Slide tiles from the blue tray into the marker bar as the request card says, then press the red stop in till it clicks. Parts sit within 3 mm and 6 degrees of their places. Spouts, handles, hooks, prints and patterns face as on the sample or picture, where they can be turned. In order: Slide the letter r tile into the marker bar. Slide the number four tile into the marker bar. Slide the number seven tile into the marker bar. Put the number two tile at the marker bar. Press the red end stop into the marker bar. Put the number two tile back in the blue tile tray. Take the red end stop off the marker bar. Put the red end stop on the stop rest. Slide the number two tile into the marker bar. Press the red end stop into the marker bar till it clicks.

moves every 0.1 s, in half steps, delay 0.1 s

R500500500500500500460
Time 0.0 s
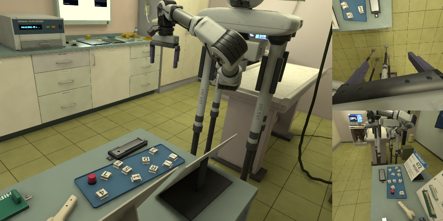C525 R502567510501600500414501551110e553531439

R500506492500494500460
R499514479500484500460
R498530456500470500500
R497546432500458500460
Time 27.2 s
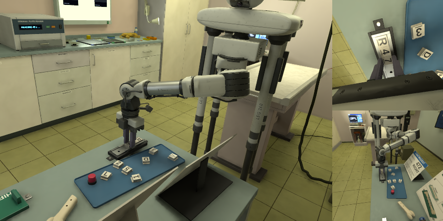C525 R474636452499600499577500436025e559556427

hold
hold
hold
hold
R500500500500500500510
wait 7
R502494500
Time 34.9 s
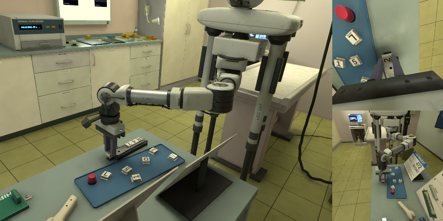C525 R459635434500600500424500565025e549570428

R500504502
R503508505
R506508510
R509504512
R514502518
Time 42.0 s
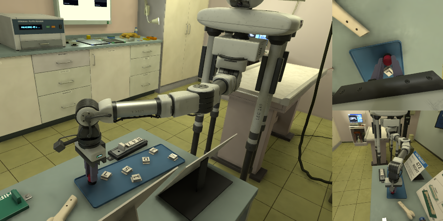C525 R451635401500600500431500572022e535573434

R515450542
R523456569500496500500
R531472589502494500500
R532486600502494500500
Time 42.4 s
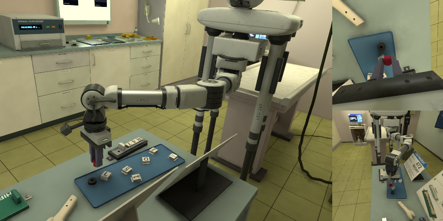C525 R454627410500600499429500571022e541568431

R534496602502494500500
R530504599502494499500
R530510593502494499500
R523518577500494498500
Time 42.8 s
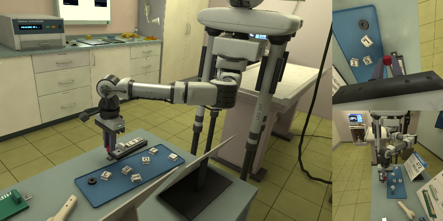C525 R460627430500600500426500568022e551566428

R519524558500494500500
R511526533
R505524515502496500500
R501516504
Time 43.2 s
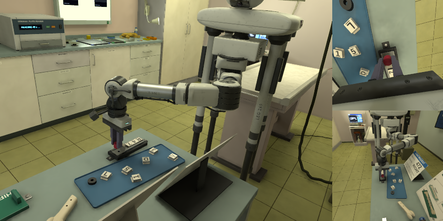C525 R464631440500600500424500565022e553566427

R500506502
hold
hold
hold
R505504505
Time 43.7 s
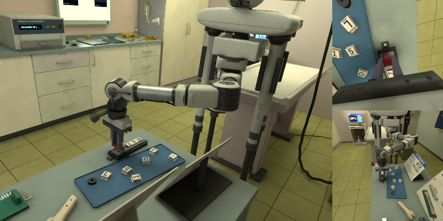C525 R464632441500600500423500564022e553567427

R509510512
R510512510
R503512503
R500512500
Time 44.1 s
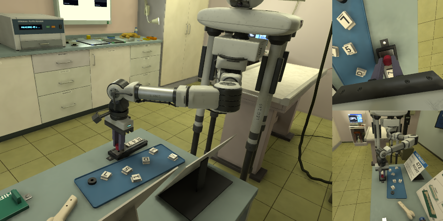C525 R465634442499600500423499564022e554568426

R500512500
R500508500
hold
hold
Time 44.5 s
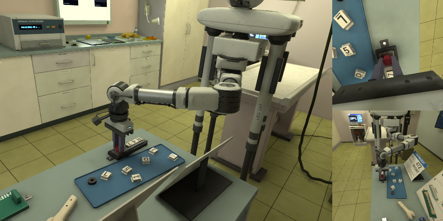C525 R465636442500600500424499564022e554569426

hold
R500504500
R500510500
R500514500
R500514500
R500520500
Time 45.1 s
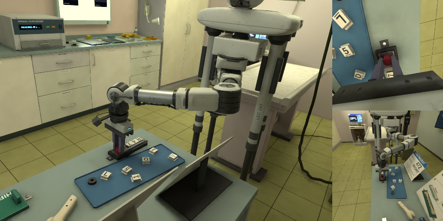C525 R465637442499600500424499564022e554569426

R500524500
hold
hold
R500530500
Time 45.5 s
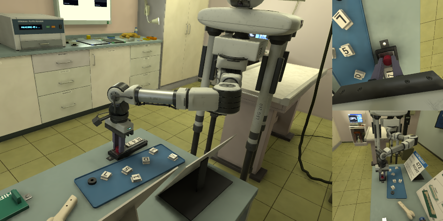C525 R465637442499600500424499564022e554570426

R500536500
R500542500
R500546500
R500546500
hold
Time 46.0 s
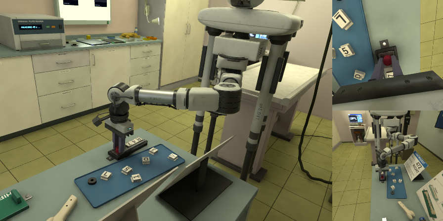C525 R465637442499600500423499564022e554570426

R500546500
hold
hold
R502524500
R502504500502500499521
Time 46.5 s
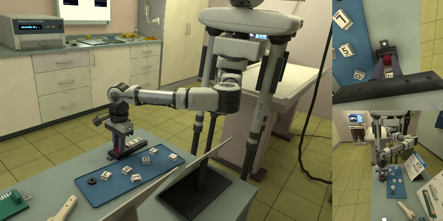C525 R465637442499600499423500564021e554570427

R502500500
hold
hold
hold
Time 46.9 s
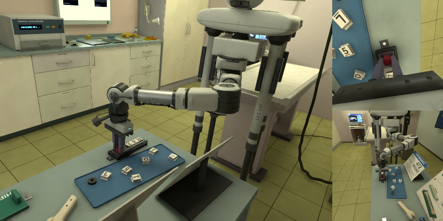C525 R465637442499600500423500564021e554569427

hold
hold
hold
R500498500
R500488500
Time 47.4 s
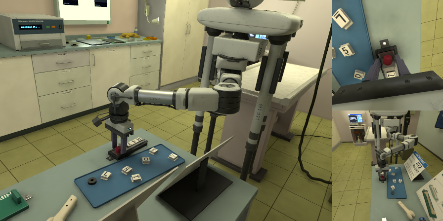C525 R465637442500600500423500564042e554569426

R500472500
R500452500
R500434500
R500420500
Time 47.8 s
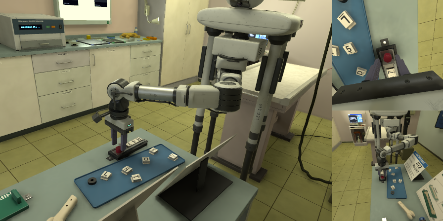C525 R465632442500600500423500564042e554567427

R500418500
R500426500
R500440500
R502456500
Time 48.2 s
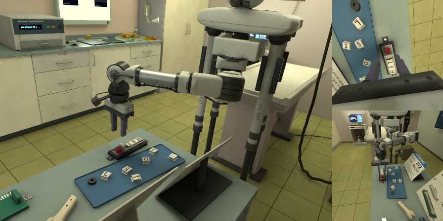C525 R465616442500600500423500564042e555559428

R500470502
R500486500
hold
hold
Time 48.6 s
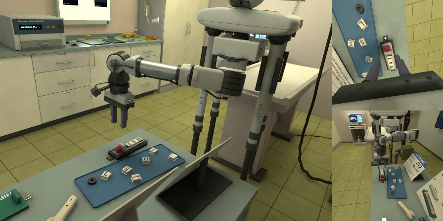C525 R465609442500600500423500564042e555556428

hold
R503508505500500500496
R508516510498500501500
R513526513492500506500
R517534516482500514500
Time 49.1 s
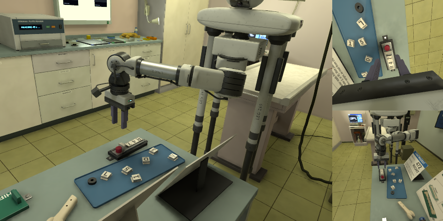C525 R466611443499600499423500564038e556556428

R516546518470500524500
R514552518462500532500e543500491
R511552513459500536500e539500493
R506548508457500537500e524502495
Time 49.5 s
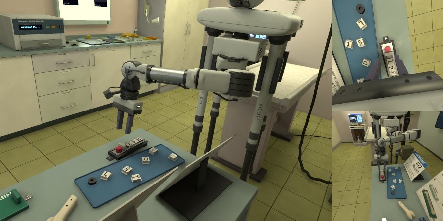C525 R469620447482596478423500564038e564556426

R502540500457500537500e509506498
R496532499459500536500
R495522495467500529500
R495514497474500523500
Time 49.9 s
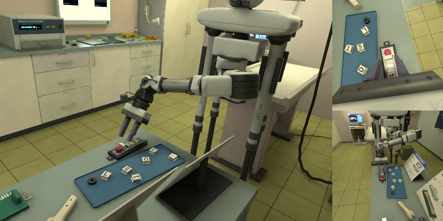C525 R470627447462581455423500564038e565557426

R497506497485500513500
hold
hold
hold
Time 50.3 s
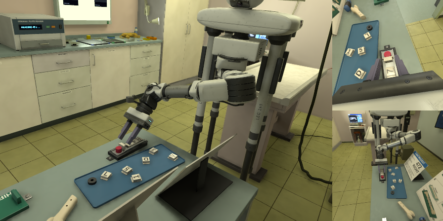C525 R469629447454571446423500564038e563559426

R500510498
R500520498
R500524498
R498520500
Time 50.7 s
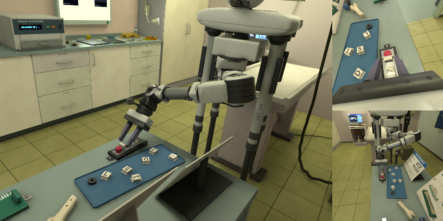C525 R469632447454571446423500564038e563561426

R500514500
R500508500
hold
hold
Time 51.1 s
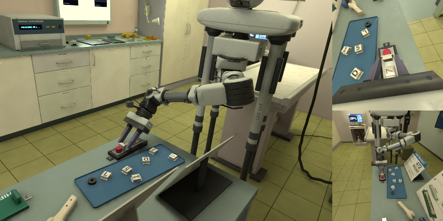C525 R469634446454571446423500564038e563562425

R500500500500500500481
hold
hold
hold
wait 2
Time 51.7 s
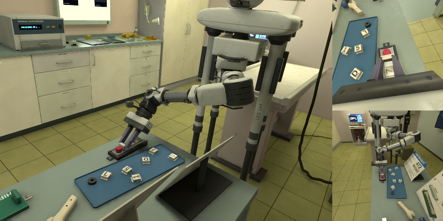C525 R469634447454571446424500564025e563562425

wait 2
R500498500
R500494500
R500488500
R500484500
hold
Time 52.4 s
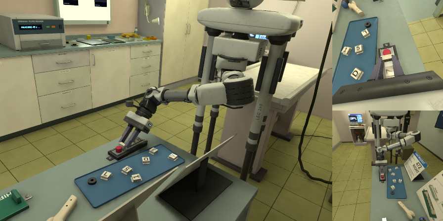C525 R469633447454571446423500564025e563561425

hold
R500500498
hold
hold
R500492500
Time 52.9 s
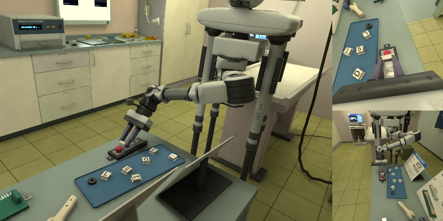C525 R469632446454571446423500564025e563560426

R500486500500500498500
R502476499508498494500
R505472495518496486500
R510470484530494476500
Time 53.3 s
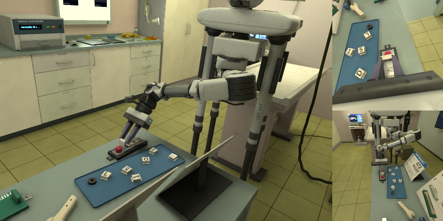C525 R469628446458575449422500563025e565557426

R513476472540492468500e525486500
R517484461545490465500e521500497
R518496457547490466500
R519502455546490468500
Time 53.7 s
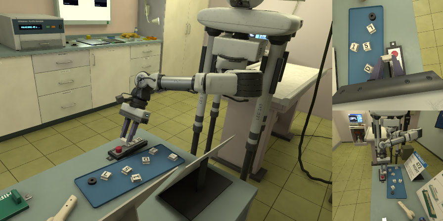C525 R472624440477592468419500559025e568555426

R517508455546490468500
R517512455546492470500
R516518457548492470500
R517524463548490470500
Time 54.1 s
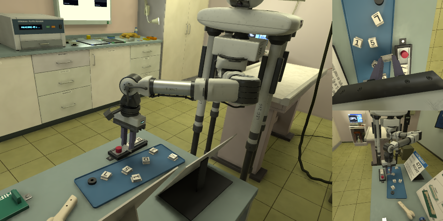C525 R476627430502600504415500553025e565563425

R515530469548490470500
R511534480548490472500
R509536490549490472500
R508532502549490472500
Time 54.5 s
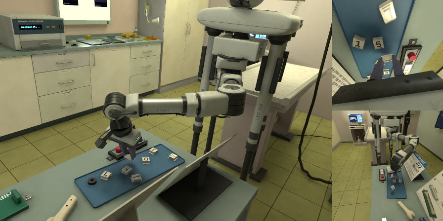C525 R478633426519591538412500547025e554573426

R507524506549490476500e430540521
R503516507539492480500e441530523
R501510504528494486500e452518520
R501508504516498491500e470512514
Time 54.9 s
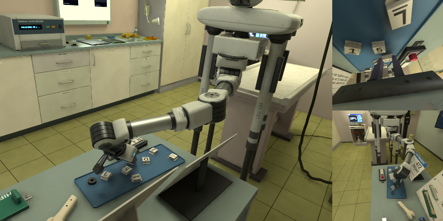C525 R479636427528574561409500542025e545579429

Re490502506
hold
hold
hold
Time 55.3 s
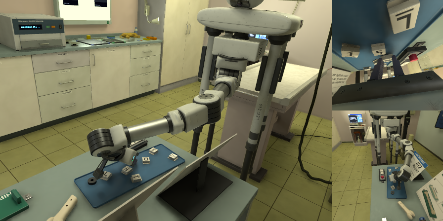C525 R479637427529571564409500541025e541581431

R500502500
R500508500
R500512498
R499514498
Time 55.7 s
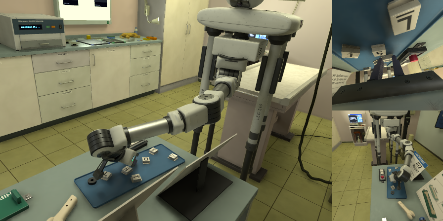C525 R479638427529571564409500541025e541581431

R498510500
R500500500
hold
hold
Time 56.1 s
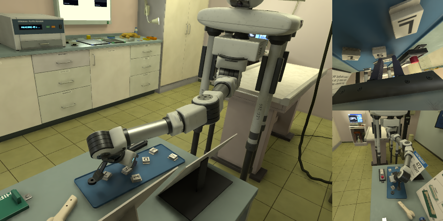C525 R479638427529571564409500541025e541582431

hold
hold
hold
R500500500500500500512
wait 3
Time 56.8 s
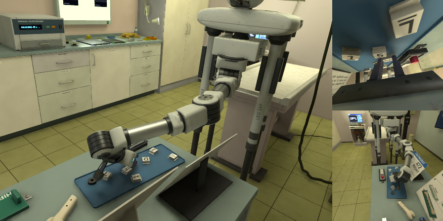C525 R479638427529571564409500541033e541582431

hold
hold
R500486500
R498472501498500501500e503472497
R494452507491504504500e514448491
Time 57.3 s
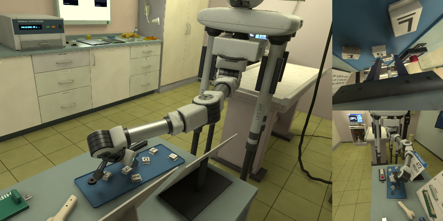C525 R479637427529571564409500541037e541582431

R490442516481508510500e525430489
R478450532468512515500
R466464548460516522500
R460482558455520527500
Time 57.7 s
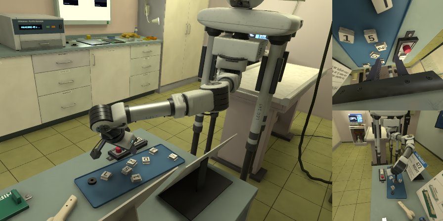C525 R475626432526585547412500548037e546566429

R457498560454520528500
R462514551456518529500e516468500
R466524539460518530500
R477528521467516525500
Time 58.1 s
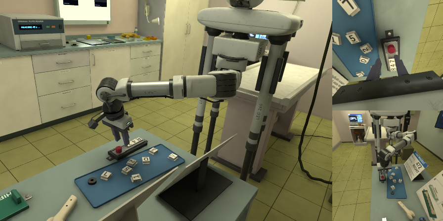C525 R467628443512598516420500560037e550558429

R488524507475512519500
R496514499487506511500
hold
hold
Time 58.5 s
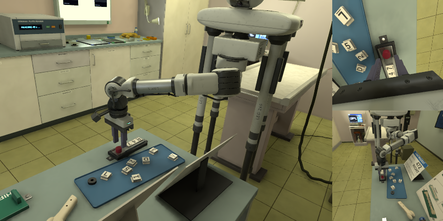C525 R466631444504600504423500564037e552556429

hold
R500512498500500500491
R500522498
R500526498
R500522500
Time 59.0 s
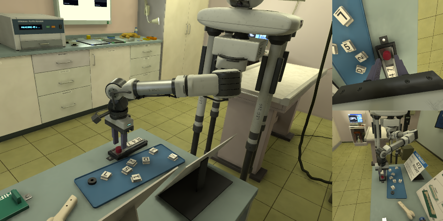C525 R466633443503600504424500564037e552557429

R500520500
R500516500
hold
hold
